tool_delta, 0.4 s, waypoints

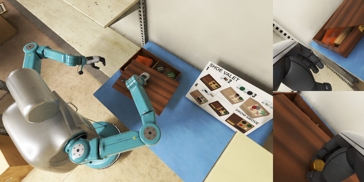R -42 867 441, 0 100 0, 57 0 82, 15, tips 15 28 124, 21 59 125, 4 57 125. L -364 864 604, 17 98 10, -85 20 -49, 34, tips 15 -22 124, 21 -71 125, 5 -71 125. Base. Camera 987, -10 91 41, 99 11 0

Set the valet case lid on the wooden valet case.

R528577500499500509485t502515496i500488496m500498499 L500500500500500500501t500500500i500500500m500500500 B500500500
